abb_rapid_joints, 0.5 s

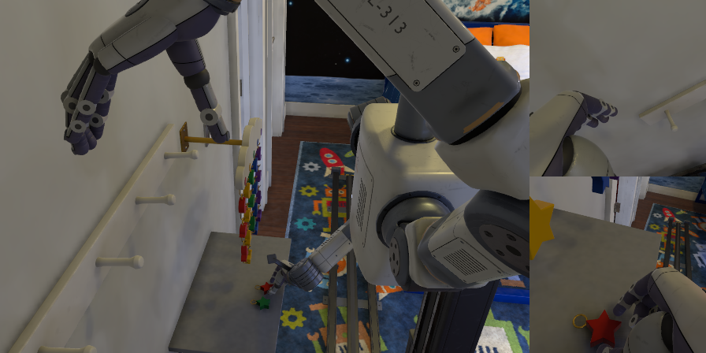R joints -22 26 -30 95 143 78 -22, 296 -330 24, 49 -7 -87, -14 -99 0, 22, tips 15 21 125, 15 72 126, 6 44 74, -10 40 66, -22 39 59. L joints 0 136 43 73 125 -96 15, 414 369 921, 0 0 -100, -100 0 0, 96, tips 15 12 123, 21 -106 124, 4 -106 125, -13 -107 122, -28 -104 102. Torso joints 941. Base. Camera 310 763 1120, 1 -85 -53, -100 -1 0
T_ROB_R: MoveAbsJ [-22.1,25.5,-30.5,95.4,142.9,77.6,-21.5], vmax, fine, tool0;
T_ROB_R: g_MoveTo 21.9;
T_ROB_R: Set_thumb [15.2,20.9,124.6];
T_ROB_R: Set_index [15.2,72.0,125.7];
T_ROB_R: Set_middle [6.1,43.6,74.3];
T_ROB_R: Set_ring [-9.8,40.0,65.9];
T_ROB_R: Set_little [-21.7,38.8,59.4];
T_ROB_L: MoveAbsJ [-0.4,136.0,42.7,72.9,124.8,-95.6,15.4], vmax, fine, tool0;
T_ROB_L: g_MoveTo 96.0;
T_ROB_L: Set_thumb [15.0,12.0,123.1];
T_ROB_L: Set_index [21.1,-105.6,124.2];
T_ROB_L: Set_middle [4.0,-106.2,125.3];
T_ROB_L: Set_ring [-12.6,-106.9,121.5];
T_ROB_L: Set_little [-28.2,-104.4,102.2];
Set_torso [940.8];
Set_base [0.0,0.0,0.0];

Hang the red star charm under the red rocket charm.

T_ROB_R: MoveAbsJ [-21.1,25.0,-30.6,93.5,142.8,76.7,-21.3], vmax, fine, tool0;
T_ROB_R: g_MoveTo 8.7;
T_ROB_R: Set_thumb [15.3,29.6,124.7];
T_ROB_R: Set_index [15.4,60.8,125.8];
T_ROB_R: Set_middle [6.1,43.6,74.4];
T_ROB_R: Set_ring [-9.9,40.6,65.1];
T_ROB_R: Set_little [-21.5,38.8,59.5];
T_ROB_L: MoveAbsJ [-0.5,136.0,42.7,72.9,124.8,-95.6,15.3], vmax, fine, tool0;
Set_base [0.0,-0.1,0.0];
